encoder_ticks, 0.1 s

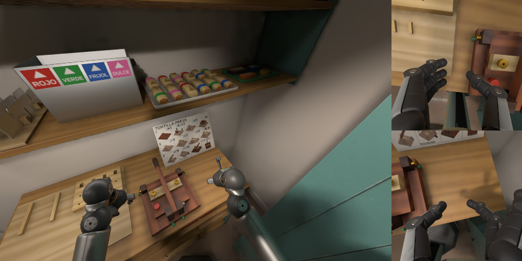R joints -3 11 -30 124 27 -85 75, 490 -111 174, 51 11 -85, 32 -95 7, 39, tips 0 -30 145, 23 102 129, 0 28 147, -23 102 129. L joints -18 3 11 136 6 -108 105, 359 331 168, 17 11 -98, 49 -87 -1, 38, tips 0 28 145, 23 -27 146, 0 -27 146, -23 -27 146. Torso joints 936. Base. Head 0 41. Camera 135 0 811, 75 0 -66, 0 -100 0
2012,2178,1710,3457,2359,1079,2907,39,0,-30,145,23,102,129,0,28,147,-23,102,129,1841,2087,2168,3593,2120,821,3247,38,0,28,145,23,-27,146,0,-27,146,-23,-27,146,936,0,0,2048,2047,2515

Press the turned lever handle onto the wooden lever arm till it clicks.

2011,2178,1711,3458,2359,1079,2907,39,0,-29,145,23,102,130,0,27,147,-23,102,130,1929,2126,2076,3527,2095,801,3359,36,0,28,146,23,-26,147,0,-26,147,-23,-26,147,936,0,0,2048,2047,2515
